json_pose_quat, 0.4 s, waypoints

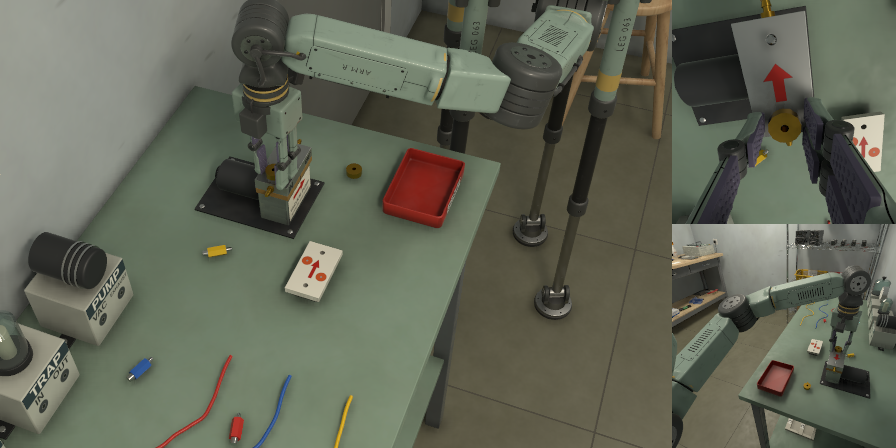R 539 -497 117, 0 0 -100, 52 86 0, 33. Base. Camera 1483 -398 1057, -66 0 -75, 1 100 -2
{"arm": {"position": [0.539, -0.497, 0.117], "rotation": [0.000, 0.269, 0.963, -0.001], "gripper": 0.033}, "base": [0.000, 0.000, 0.000]}

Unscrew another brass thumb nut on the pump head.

{"arm": {"rotation": [-0.001, 0.590, 0.808, -0.001], "gripper": 0.022}, "base": [0.000, -0.001, 0.000]}
